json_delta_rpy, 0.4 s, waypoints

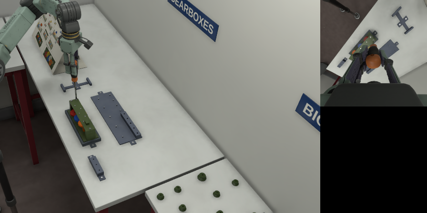R 461 -244 1044, 0 0 -100, 93 36 0, 31. Base. Camera -321 -1193 1921, 63 41 -66, 61 -79 9

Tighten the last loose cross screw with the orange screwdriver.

{"arm": {"position": {"x": -0.5, "y": 0.1, "z": 4.3}, "rotation": {"roll": 0.0, "pitch": 0.0, "yaw": 19.8}, "grip": 0.01}, "base": {"forward": -0.1, "left": 0.0, "turn_left": 0.0}}
